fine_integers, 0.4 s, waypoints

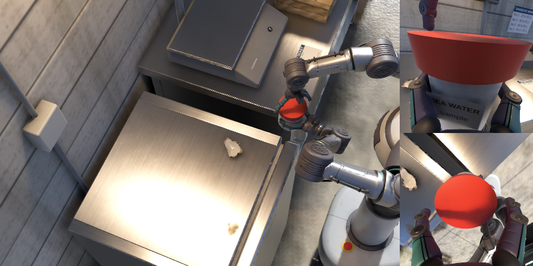R 379 5 184, 0 0 -100, -67 -74 1, 83, tips 0 -54 93, 8 54 94, -8 54 94. L 385 3 126, 97 -24 0, -24 -97 0, 64, tips 0 37 96, 8 -39 97, -8 -39 97. Camera 183 857 1646, 25 -40 -88, -91 -40 -8
37865,497,18370,29237,-11345,-26,8320,0,-5431,9297,760,5405,9386,-760,5405,9386,38507,280,12606,20892,-2565,20991,6446,0,3718,9648,760,-3857,9697,-760,-3860,9702

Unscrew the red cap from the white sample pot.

37848,544,17000,29249,-11339,-20,8320,0,-5439,9292,760,5379,9399,-760,5379,9399,38507,271,12615,20893,-2566,20992,4985,0,-171,8701,760,-305,9211,-760,-306,9215
